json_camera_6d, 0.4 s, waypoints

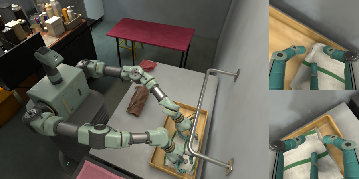R 261 389 905, 59 71 38, -80 52 29, 47, tips 0 -32 146, 27 16 146, -27 16 147. L 333 269 1011, 60 70 38, 39 16 -91, 47, tips 0 32 146, 27 -16 146, -27 -16 147. Base. Camera 1769, -4 -68 -73
{"right": {"position": [0.261, 0.389, 0.905], "rotation": [-0.007, 0.482, -0.876, -0.804, 0.518, 0.291], "gripper": 0.047, "thumb": [0.000, -0.032, 0.146], "index": [0.027, 0.016, 0.146], "middle": [-0.027, 0.016, 0.147]}, "left": {"position": [0.333, 0.269, 1.011], "rotation": [0.699, -0.692, 0.181, 0.393, 0.160, -0.906], "gripper": 0.047, "thumb": [0.000, 0.032, 0.146], "index": [0.027, -0.016, 0.146], "middle": [-0.027, -0.016, 0.147]}, "base": [0.000, 0.000, 0.000]}

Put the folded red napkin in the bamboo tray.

{"right": {"position": [0.242, 0.357, 0.842], "rotation": [-0.007, 0.483, -0.875, -0.805, 0.517, 0.292], "gripper": 0.054, "thumb": [0.000, -0.035, 0.146], "index": [0.030, 0.018, 0.146], "middle": [-0.030, 0.017, 0.147]}, "left": {"position": [0.335, 0.203, 0.979], "rotation": [0.699, -0.692, 0.182, 0.393, 0.160, -0.905], "gripper": 0.054, "thumb": [0.000, 0.035, 0.146], "index": [0.030, -0.017, 0.146], "middle": [-0.030, -0.017, 0.147]}, "base": [0.000, 0.000, 0.000]}
